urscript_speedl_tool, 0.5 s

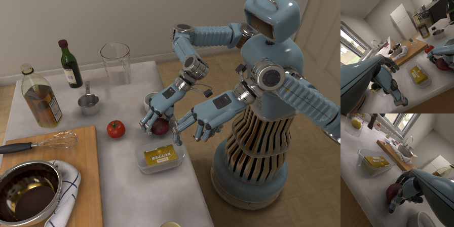R -36 746 651, 0 100 0, -83 0 -56, 71, tips 17 44 128, 25 133 127, 7 130 127, -9 63 72, -21 61 63. L 79 597 491, 0 100 0, 95 0 32, 103, tips 16 -29 126, 26 -149 128, 7 -149 127, -9 -63 72, -20 -61 63. Camera 778, 0 72 69, 100 0 0

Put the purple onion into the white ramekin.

speedl(in_tool([0.000, 0.000, 0.000, 0.00, 0.00, 0.00]), a=5) # right
rq_move(135) # right
set_thumb([0.002, 0.030, 0.002]) # right
set_index([-0.001, -0.023, 0.002]) # right
set_middle([0.000, -0.021, -0.001]) # right
set_ring([0.001, -0.002, -0.016]) # right
set_little([0.001, 0.000, -0.010]) # right
speedl(in_tool([0.000, 0.002, -0.001, 0.00, 0.00, 0.00]), a=5) # left
rq_move(12) # left
set_thumb([0.000, 0.000, 0.000]) # left
set_index([0.000, 0.000, 0.000]) # left
set_middle([0.000, 0.000, 0.000]) # left
set_ring([0.000, 0.000, 0.000]) # left
set_little([0.000, 0.000, 0.000]) # left
